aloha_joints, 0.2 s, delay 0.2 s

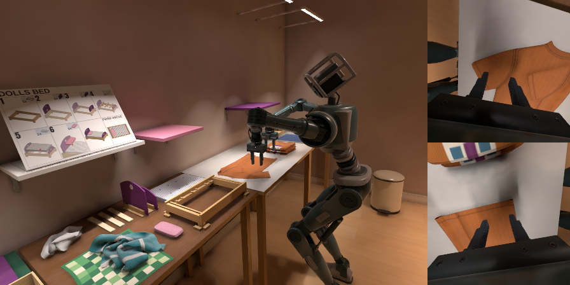R joints 103 32 -111 102 -82 74 -23, 449 -121 868, 0 0 -100, -100 0 0, 45. L joints 116 47 -126 120 98 -68 155, 388 202 869, -1 0 -100, 100 0 -1, 45. Torso joints 323. Base. Camera -254 1430 1362, 60 -76 -25, -80 -60 -7
[2.032, 0.826, -2.197, 2.089, 1.719, -1.193, 2.709, 0.41, 1.798, 0.567, -1.932, 1.787, -1.433, 1.298, -0.402, 0.41, 0.323, 0.000, 0.000, 0.000]

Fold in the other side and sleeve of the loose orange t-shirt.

[2.017, 0.857, -2.202, 2.268, 1.629, -1.178, 2.879, 0.41, 1.791, 0.601, -1.951, 1.916, -1.473, 1.271, -0.305, 0.41, 0.322, 0.000, 0.000, 0.000]
